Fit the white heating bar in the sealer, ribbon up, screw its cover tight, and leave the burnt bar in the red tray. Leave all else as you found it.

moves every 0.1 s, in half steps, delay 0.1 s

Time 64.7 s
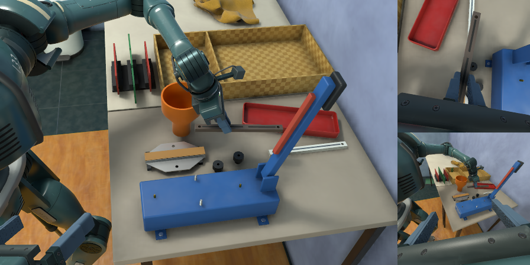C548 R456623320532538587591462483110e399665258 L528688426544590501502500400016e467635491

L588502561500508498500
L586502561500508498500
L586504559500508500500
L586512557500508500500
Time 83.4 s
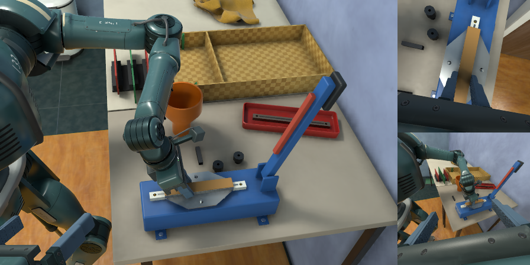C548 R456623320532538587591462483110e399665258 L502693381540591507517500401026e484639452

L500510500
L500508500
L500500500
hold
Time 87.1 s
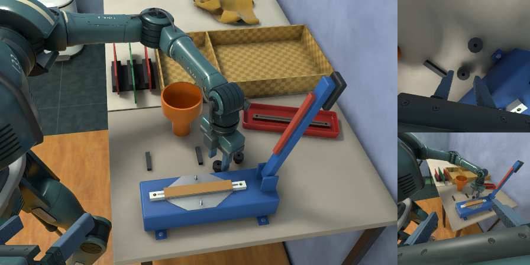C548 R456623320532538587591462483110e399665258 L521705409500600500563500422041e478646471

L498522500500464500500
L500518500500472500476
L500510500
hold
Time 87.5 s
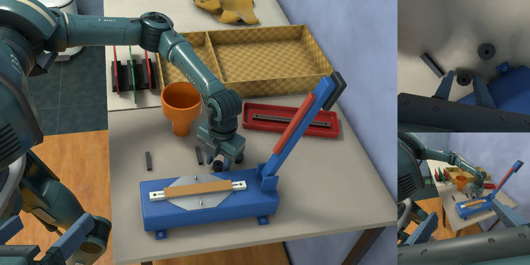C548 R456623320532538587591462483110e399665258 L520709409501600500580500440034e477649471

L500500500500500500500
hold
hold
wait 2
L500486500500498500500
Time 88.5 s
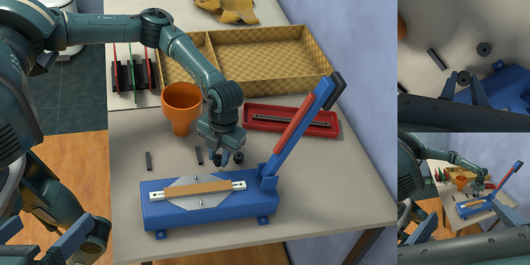C548 R456623320532538587591462483110e399665258 L520700409501600500583499444027e478646471

L485434461500488502500
L478450437500488500500e520472457
L475468419500488500500
L471486411500488500500
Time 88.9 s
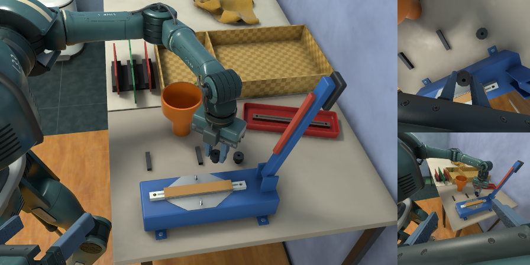C548 R456623320532538587591462483110e399665258 L517687398501600500588499452027e481640466

L469496409500486500500
L473500417500488500500
L477500429500488500500
L484500449498490500500
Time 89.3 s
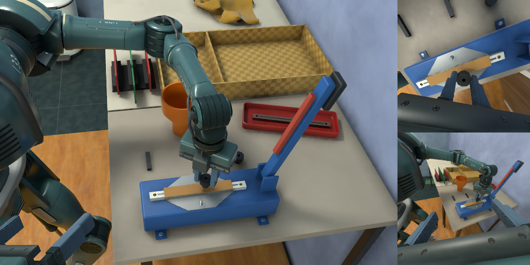C548 R456623320532538587591462483110e399665258 L511686379501600500592499461027e484639451

L489500468
L495500484500498500500
hold
hold
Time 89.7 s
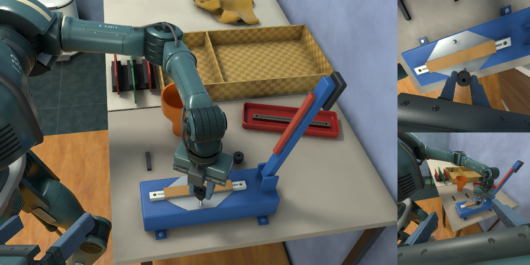C548 R456623320532538587591462483110e399665258 L509686373501600500593499464027e485639444

hold
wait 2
L502504500
L502510500500500502500
L502512498
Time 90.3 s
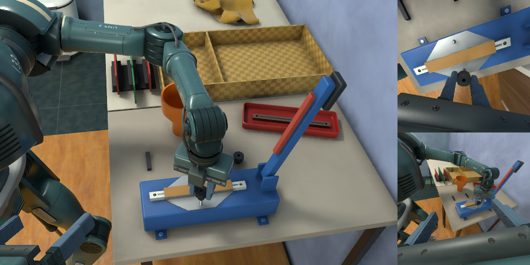C548 R456623320532538587591462483110e399665258 L509687373501600500593499464027e485639444

L500512498
L500512500
L500512500
L500510500
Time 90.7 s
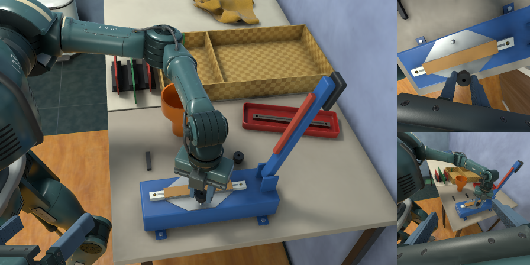C548 R456623320532538587591462483110e399665258 L509690373500600500593500464027e485640444

L500510500
L500512500
L500510500
L500506500
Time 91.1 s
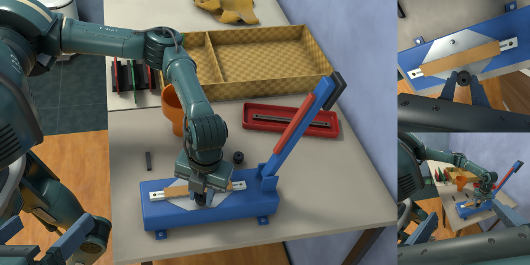C548 R456623320532538587591462483110e399665258 L509692373500600500593500464027e485642444

hold
hold
L500504502500544500500
L500504502500586500500
L500504502500600500500
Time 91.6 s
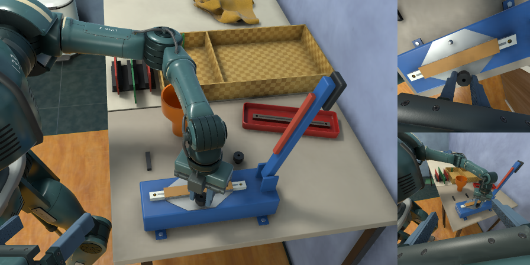C548 R455623320532538587591462483110e399665258 L509692373501600500588499452027e485642444

L500504500500602500500
L500504500500604500500
L500504500500604500500
L500504500500604500500
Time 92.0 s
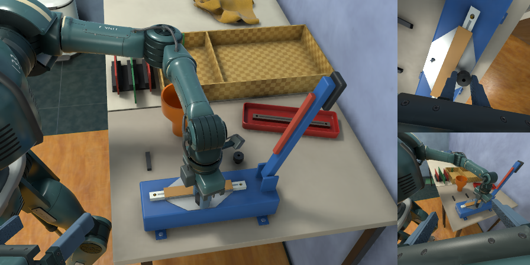C548 R455623320532538587591462483110e399665258 L509692373501600500530500405027e485640444

L500504500500602500500
L500504500500602500500
L500504500500604500500
L500504500500604500500
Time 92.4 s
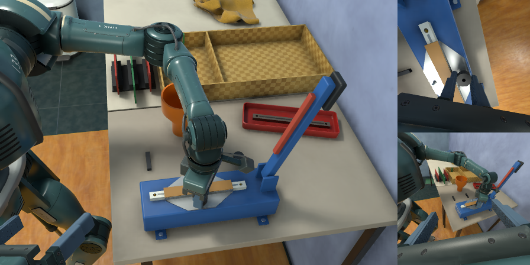C548 R455623320532538587591462483110e399665258 L509692373501600500455500411027e485639444

L500504500500604500500
L500504500500604500500
L500504500500602500500
L500504500500602500500
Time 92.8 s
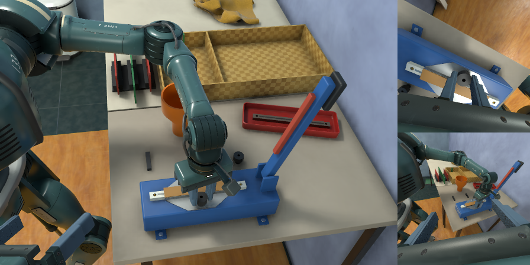C548 R455623320532538587591462483110e399665258 L509692373500600500405500469027e485638444

L500504498500604500500
L500504498500604500500
L500504498500604500500
L500504500498604500500
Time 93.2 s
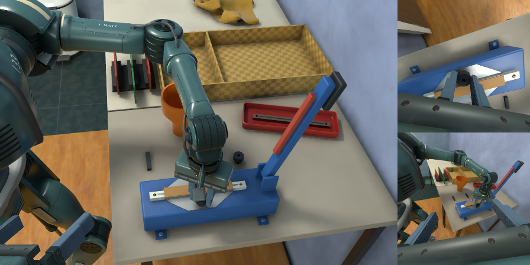C548 R455623320532538587591462483110e399665258 L509692373500600500410500544027e485637444

L500504500498604500500
L500504500500602500500
L500504500500602500500
L500504500498604500500
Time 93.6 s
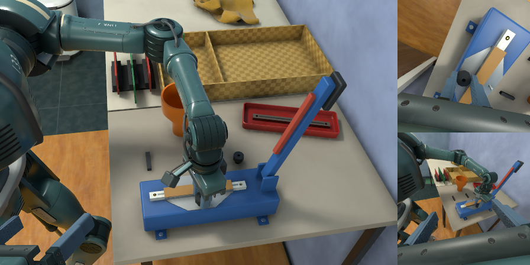C548 R455623320532538587591462483110e399665258 L509692373500600500467500594027e485636444

L500504500498604500500
L500504500500604500500
L500504500500604500500
L500504500498602500500
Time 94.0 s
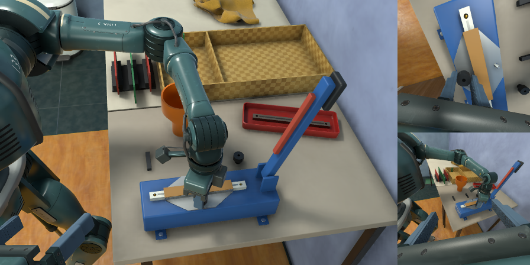C548 R455623320532538587591462483110e399665258 L509692373501600500543500590027e485636444

L500504500500588500512
L500504500500514500500
L500504500498434500500
L500504500500398500500
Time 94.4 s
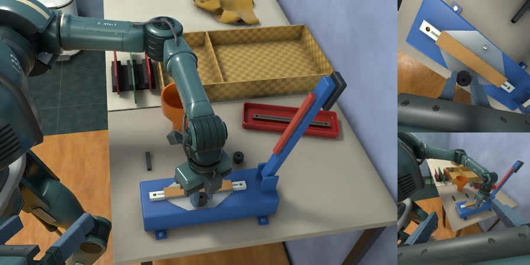C548 R455623320532538587591462483110e399665258 L509692373501600500580499559027e485635444

L500504500500392500500
L500502500498390500500
L500498500498390500500
L500498500500392500500
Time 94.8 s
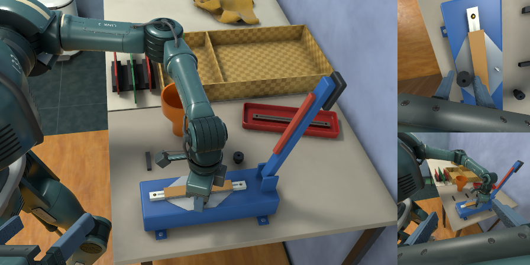C548 R456623320532538587591462483110e399665258 L509693373501600500513500599039e485636444

L500500500500392500500
L500500500500392500500
L500500500500392500500
L500500500500390500500
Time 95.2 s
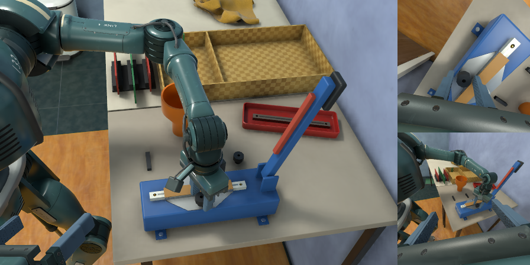C548 R456623320532538587591462483110e399665258 L509693373500600500436500577039e485637444

L500500500500390500500
L500500500500392500500
L500500500500392500500
L500500500500392500500
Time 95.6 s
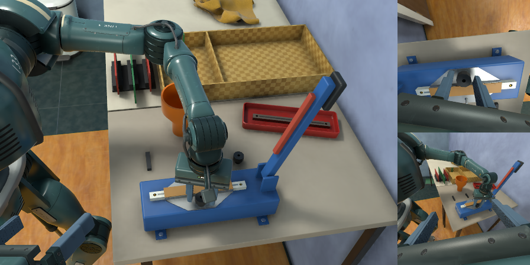C548 R456623320532538587591462483110e399665258 L509693373500600500400500505039e485638444

L500500500500392500500
L500500500500390500500
L500500500500390500500
L500500500500392500500
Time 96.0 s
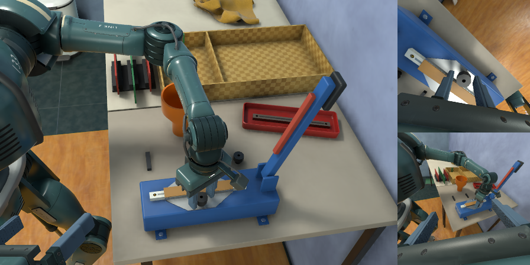C548 R456623320532538587591462483110e399665258 L509693373500600500429500429039e485639444

L500500500500392500500
L500500500500392500500
L500500500500392500500
L500500500500390500500
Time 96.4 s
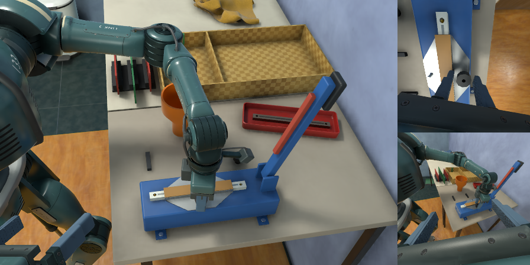C548 R456623320532538587591462483110e399665258 L509692373500600500504500400039e485640444

L500500500500390500500
L498500500500392502500
L498500500500392502500
L500500500500392500500
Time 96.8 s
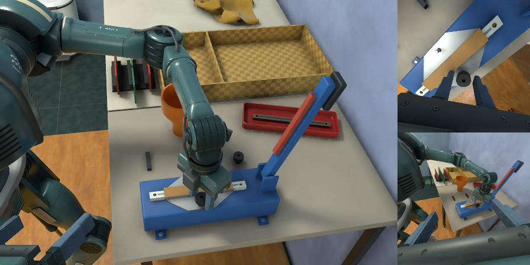C548 R456623320532538587591462483110e399665258 L509692373500600499577499436039e485641444

L502500500500400500478
L500500500500438500500
L500500500500478500500
L500500500
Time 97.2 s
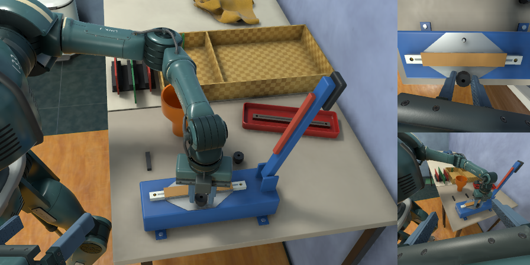C548 R456623320532538587591462483110e399665258 L509692373501600499600499498027e484643444

hold
hold
L500500500500546500500
L500500500500592500500
